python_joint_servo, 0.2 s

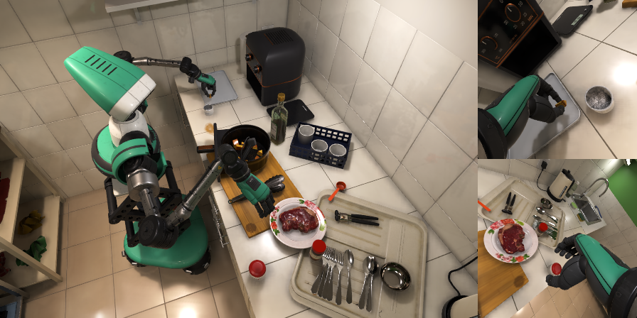R joints 122 93 -79 108 63 -109 58, 391 -532 263, -1 0 -100, 55 -84 0, 54, tips 15 12 124, 21 81 126, 4 81 126, -12 82 122, -27 84 109. L joints 110 89 -103 121 75 -56 26, 473 324 63, -1 0 -100, -98 20 1, 0, tips 15 -36 124, 16 -57 125, 7 -44 63, -10 -42 56, -22 -41 51. Torso joints 242. Base. Camera 170 -998 1123, 20 60 -77, 93 -36 -4
right.servo_j([2.133, 1.618, -1.386, 1.893, 1.108, -1.905, 1.017])
right.gripper.move(0.054)
right.move_thumb(0.015, 0.012, 0.124)
right.move_index(0.021, 0.081, 0.126)
right.move_middle(0.004, 0.081, 0.126)
right.move_ring(-0.012, 0.082, 0.122)
right.move_little(-0.027, 0.084, 0.109)
left.servo_j([1.922, 1.545, -1.800, 2.118, 1.312, -0.973, 0.452])
left.gripper.move(0.000)
left.move_thumb(0.015, -0.036, 0.124)
left.move_index(0.016, -0.057, 0.125)
left.move_middle(0.007, -0.044, 0.063)
left.move_ring(-0.010, -0.042, 0.056)
left.move_little(-0.022, -0.041, 0.051)
torso.move(0.242)
base.move(0.000, 0.000, 0.000)

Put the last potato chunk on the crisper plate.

left.servo_j([1.947, 1.541, -1.758, 2.113, 1.359, -1.030, 0.434])
left.move_thumb(0.016, -0.045, 0.121)
left.move_index(0.018, -0.047, 0.121)
left.move_middle(0.007, -0.045, 0.062)
left.move_little(-0.021, -0.041, 0.051)
